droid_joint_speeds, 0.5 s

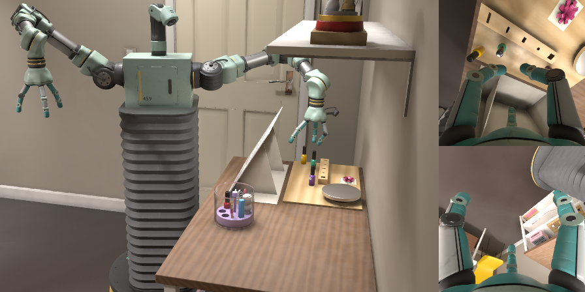R joints -9 129 12 118 -80 88 94, 354 -382 329, 0 0 -100, 0 100 0, 142, tips 0 -82 147, 71 41 147, -71 41 147. L joints 60 122 -84 107 -103 80 5, 137 644 145, 0 0 -100, 71 70 0, 82, tips 0 25 146, 17 -10 147, -89 -51 135. Torso joints 374. Base. Camera 1986 242 730, -95 1 -31, 0 100 1

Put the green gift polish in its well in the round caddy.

[0.00, 0.00, 0.00, 0.00, 0.00, 0.00, 0.00, 0.00, 0.000, 0.000, 0.000, 0.000, 0.000, 0.000, 0.000, 0.000, 0.000, 0.05, 0.01, -0.20, -0.02, 0.01, -0.17, 0.00, 0.43, 0.000, 0.000, 0.000, 0.000, 0.000, 0.000, 0.000, 0.000, 0.000, 0.000, 0.000, 0.000, 0.000]
